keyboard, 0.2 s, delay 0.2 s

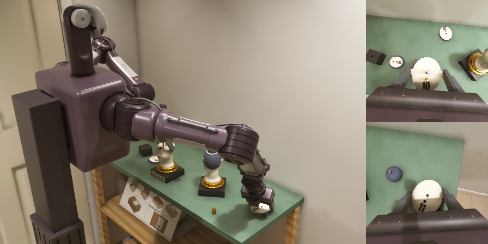R 264 933 1287, 25 86 44, 86 0 -50, 73. L -100 800 1549, 37 87 34, 67 0 -74, 77. Base. Camera 948, -1 41 91, 100 3 0

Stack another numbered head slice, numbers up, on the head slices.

R> r1 x6 L> r2 z15
